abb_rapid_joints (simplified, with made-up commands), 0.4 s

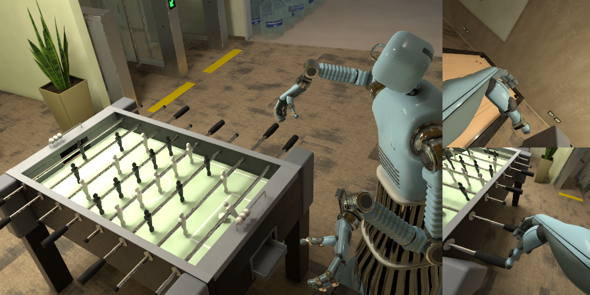R joints -28 58 47 106 73 -76 42, 326 -544 337, -3 58 -81, 66 -60 -45, 73, tips 16 45 128, 25 134 127, 7 134 127, -11 135 123, -28 138 106. L joints 3 15 -9 138 -42 -83 128, 486 316 401, 95 -15 -29, -10 -98 16, 108, tips 16 -23 126, 25 -155 127, 7 -155 127, -11 -156 122, -28 -156 103. Torso joints 324. Camera 718 1067 1393, -3 -81 -59, -99 12 -12
T_ROB_R: MoveAbsJ [-27.8,57.7,46.9,106.0,73.2,-76.4,42.3], v10, fine, tool0;
T_ROB_R: g_MoveTo 72.9;
T_ROB_R: Set_thumb [16.4,44.8,127.7];
T_ROB_R: Set_index [25.0,134.2,127.4];
T_ROB_R: Set_middle [6.7,134.2,127.3];
T_ROB_R: Set_ring [-11.4,134.9,122.5];
T_ROB_R: Set_little [-27.8,138.0,106.4];
T_ROB_L: MoveAbsJ [2.9,15.2,-8.8,138.3,-41.9,-83.0,128.5], v10, fine, tool0;
T_ROB_L: g_MoveTo 108.0;
T_ROB_L: Set_thumb [16.1,-22.9,126.3];
T_ROB_L: Set_index [24.9,-155.3,127.3];
T_ROB_L: Set_middle [6.5,-155.1,127.3];
T_ROB_L: Set_ring [-11.4,-155.8,122.5];
T_ROB_L: Set_little [-28.0,-155.7,103.1];
Set_torso [323.5];

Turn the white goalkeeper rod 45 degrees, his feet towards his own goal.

Stop;
